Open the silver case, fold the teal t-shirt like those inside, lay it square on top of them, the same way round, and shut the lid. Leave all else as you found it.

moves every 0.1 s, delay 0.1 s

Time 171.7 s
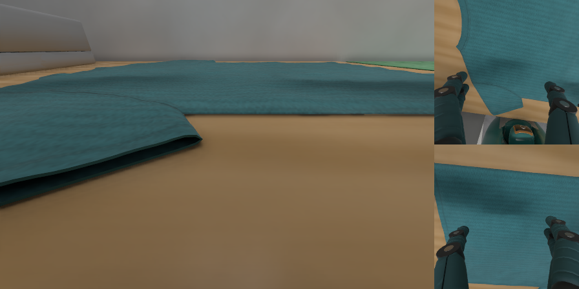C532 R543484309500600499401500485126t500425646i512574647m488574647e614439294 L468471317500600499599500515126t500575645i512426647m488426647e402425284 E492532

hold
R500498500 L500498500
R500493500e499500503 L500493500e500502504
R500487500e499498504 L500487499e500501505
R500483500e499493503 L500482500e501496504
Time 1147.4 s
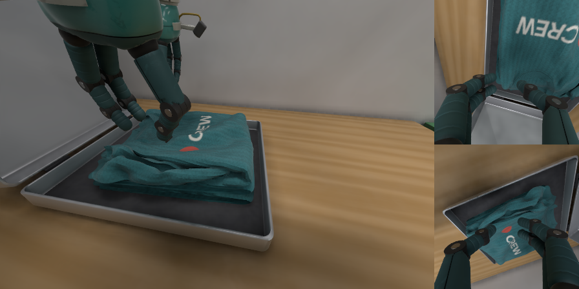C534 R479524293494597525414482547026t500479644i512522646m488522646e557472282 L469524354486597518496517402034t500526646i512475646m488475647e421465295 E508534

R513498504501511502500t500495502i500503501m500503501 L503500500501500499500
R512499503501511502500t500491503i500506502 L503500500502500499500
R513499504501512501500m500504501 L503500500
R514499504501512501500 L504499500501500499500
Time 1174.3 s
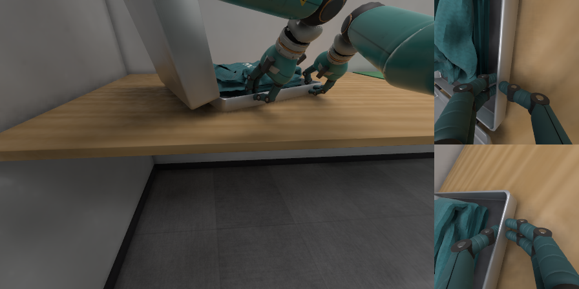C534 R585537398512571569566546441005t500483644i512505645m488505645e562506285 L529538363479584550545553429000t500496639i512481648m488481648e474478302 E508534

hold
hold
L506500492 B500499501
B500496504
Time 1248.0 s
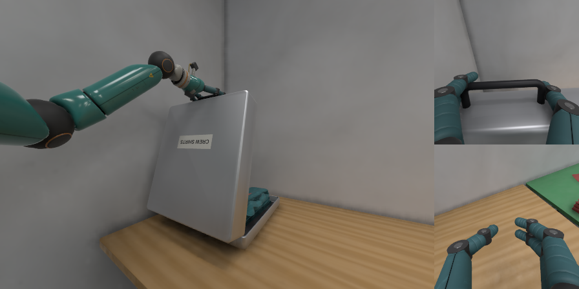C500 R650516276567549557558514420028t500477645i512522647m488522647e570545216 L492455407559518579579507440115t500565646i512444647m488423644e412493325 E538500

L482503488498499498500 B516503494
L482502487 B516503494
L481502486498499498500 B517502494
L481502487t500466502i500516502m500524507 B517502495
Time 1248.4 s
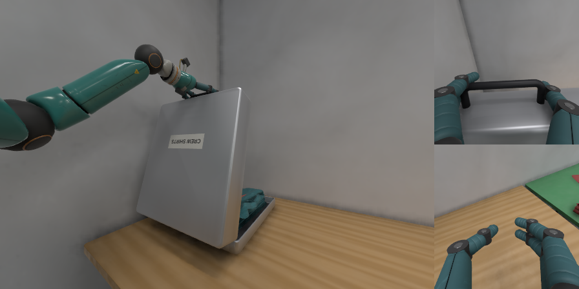C500 R650515276567549557558514420028t500477645i512522647m488522647e570544216 L485455400557518580581507441113t500564646i512446647m488423644e405493321 E538500

L481502486498499498500t500468502i500514502m500523507 B517503494
L481502486t500470502i500513502m500522507 B518503494
L481502486498499497500t500471502i500512502m500521507 B518502494
L481502486 B518502494
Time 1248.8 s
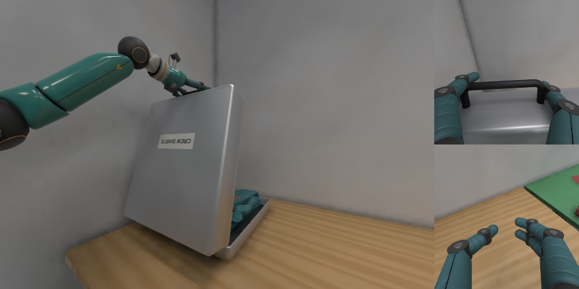C500 R650515276567549557558514420028t500477645i512522647m488522647e571544217 L479455394556518581581507442113t500564646i512445647m488422644e397494318 E538500

L482502486498499498500 B517503494
L482502486t500470502i500514501m500522507 B517503494
L481502485498499497500 B517502494
L482502485t500469502i500515501m500523507 B517502494
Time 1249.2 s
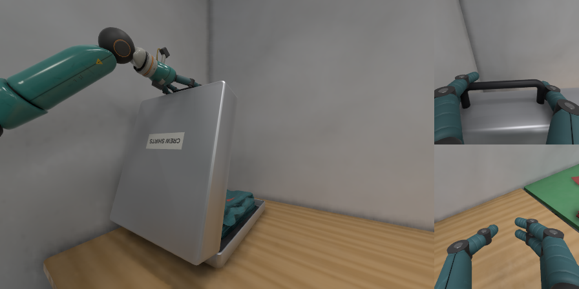C500 R650515276567549557558514420028t500477645i512522647m488522647e571544217 L472455388554517582583507444113t500564646i512446647m488422644e391495314 E538500

L483502486498499498500 B517502495
L483502486t500471502i500512502 B517503495
L483502486 B517503494
L483502486498499497500t500472503i500510502m500521507 B516502494
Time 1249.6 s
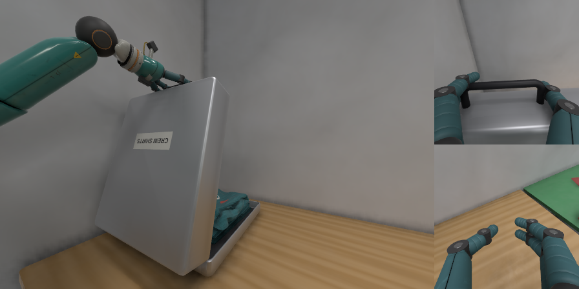C500 R650515276567549556558514420028t500477645i512522647m488522647e570544216 L464455380553518583583507445113t500564646i512446648m488422644e385498309 E538500

L483501486 B515502495
L484501486t500469502i500514501m500523507 B515502495
L484501487498499497500t500468502m500525508 B515502495
L485502487t500467501i500516501 B515502495
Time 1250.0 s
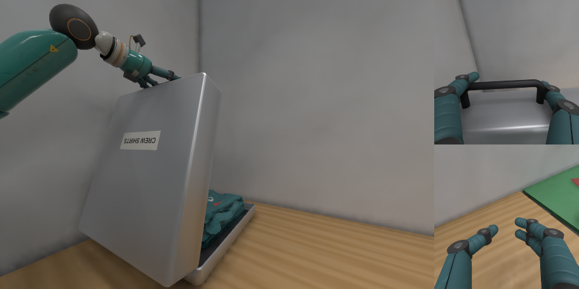C500 R650515276567549556558514420028t500477645i512522647m488522647e571544217 L459455375552518584584507447113t500564646i512446648m488422644e384501306 E538500

L485502488t500468502i500514502 B514502495
L486501488498499498500t500469502i500513502 B514502495
L486501488t500471502i500512502m500525508 B513502496
L487501489 B512502496
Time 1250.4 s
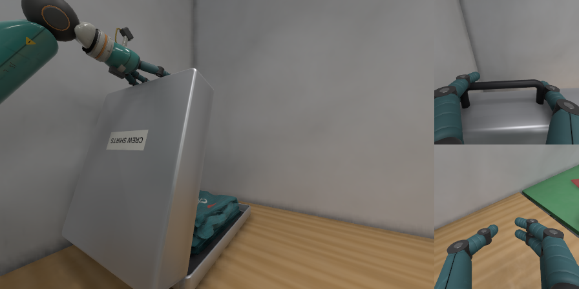C500 R650515276567549556558514420028t500477645i512522647m488522647e571544217 L454455369550518584585507448112t500563646i512447648m488421644e382504304 E538500

L487501490i500510501 B512502496
L488501490498499497500 B511502496
L489501491 B510502497
L489501492 B509501497
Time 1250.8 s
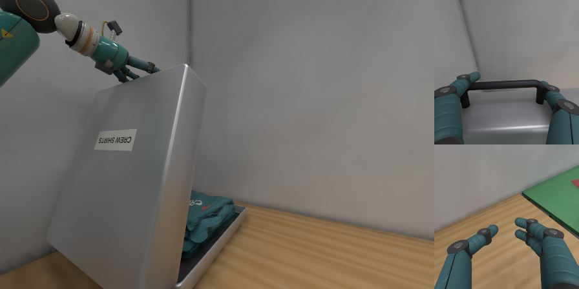C500 R650515276567549556558514420028t500477645i512522647m488522647e571544217 L450455365549518585586507449112t500563646i512447648m488421644e380506302 E538500

L489501492 B509501497
L490501493 B508501497
L491502494499500497500 B508501497
L491501494 B507501498
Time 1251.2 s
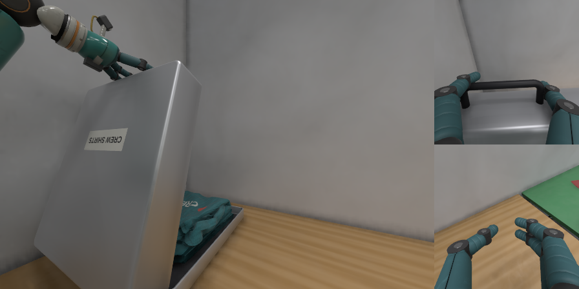C500 R650515276567549556558514420028t500477645i512522647m488522647e571544216 L447455361549517586586507450112t500563646i512447648m488421644e379508300 E538500

L493501495498500497500 B506501498
L493501496 B505501498
L494501497 B504501498
L495501498 B503500499
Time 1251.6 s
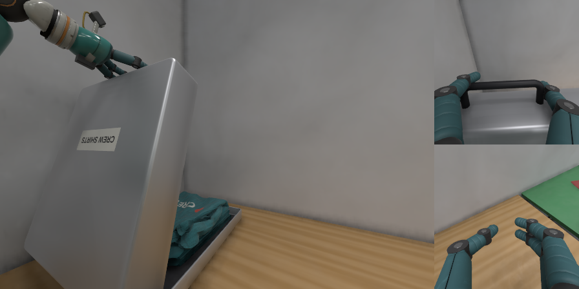C500 R650515276567549556558514420028t500477645i512522647m488522647e571544217 L445455359548518586586507450112t500563646i512447648m488421644e379509300 E538500

L496501499
L496501499 B501500500
hold
hold
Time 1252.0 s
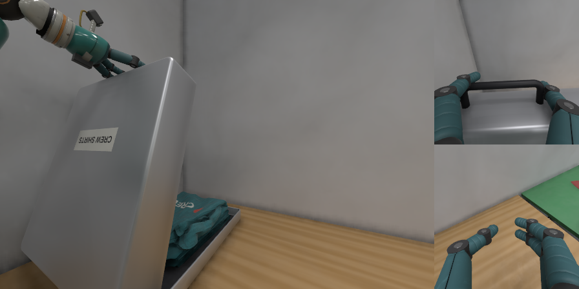C500 R650515276567549556558514420028t500477645i512522647m488522647e571544217 L444455358548518586586507450112t500563646i512447648m488421644e379509299 E538500

hold
L501501504499500500500
L503502507498500501500
L504502510497500500500i500509501m500527508
L504503511497500500500t500473502i500506500
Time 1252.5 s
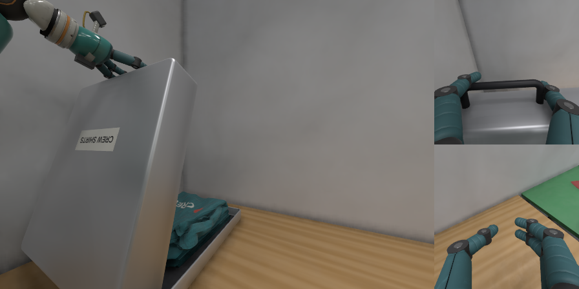C500 R650515276567549556558514420028t500477645i512522647m488522647e571544217 L446456361547520586586508450111t500563646i512449648m488421644e379507300 E538500

L505504512497500501500t500474502m500526508
L506504514497500501500i500505500
L507505515496500502500t500475503i500504501m500523508
L508505516496500502500t500477503i500503501m500519507
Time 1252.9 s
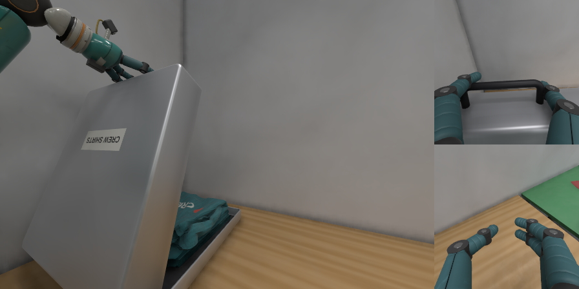C500 R650515276567549556558514420028t500477645i512522647m488522647e571544217 L448457366547524585586508450111t500563646i512449648m488421643e379502302 E538500

L508506516496500502500t500478503i500502501
L509507517496499502500t500479502m500525508
L509507518496499503500t500477502i500506500m500527508
L509508518496500503500t500475502i500508501m500529509
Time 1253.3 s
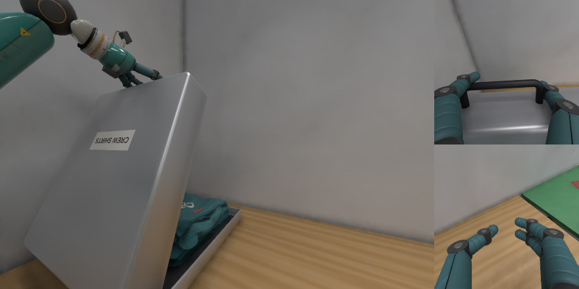C500 R650515276567549556558514420028t500477645i512522647m488522647e571544217 L452459373546531583586508450112t500562647i512447648m488420643e380496304 E538500

L509508518496500503500t500473502i500509501m500530509
L510509518495500503500t500474502i500507501
L510509517495500503500m500529509
L509510517496500503500t500475502i500505500m500528508
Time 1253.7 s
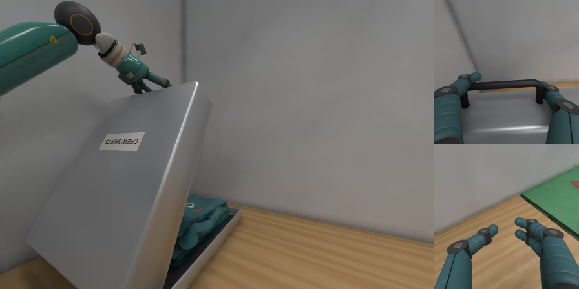C500 R650515276567549556558514420028t500477645i512522647m488522647e571544217 L456463381545539580586507449111t500562647i512449648m488420643e382489306 E538500

L509510517496500503500
L509510517496500503500
L509511516496500503500
L508511515496500503500t500477502i500503501m500524508e508487506
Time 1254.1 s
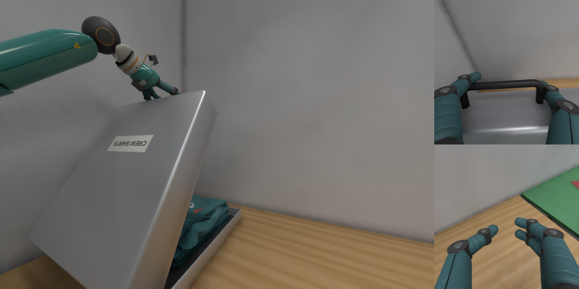C500 R650515276567549556558514420028t500477645i512522647m488522647e571544217 L460467389543547577585507448110t500562647i512449648m488420643e384481308 E538500

L507510514496499503500e509490507
L507510514496499503500
L507511513496500503500t500476502i500505501m500529509
L506510512497500502500t500475502i500507500m500531509
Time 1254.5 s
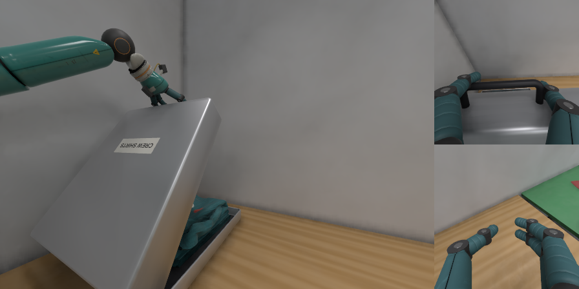C500 R650516276567549556558514419028t500477645i512522647m488522647e571544217 L463471394541552574585506448111t500562647i512448648m488420643e388478312 E538500

L505509511497500502500
L504509509497500502500t500473502m500532509
L503508508498499502500t500474502i500505501m500530509
L503507506t500476502i500503501m500525508
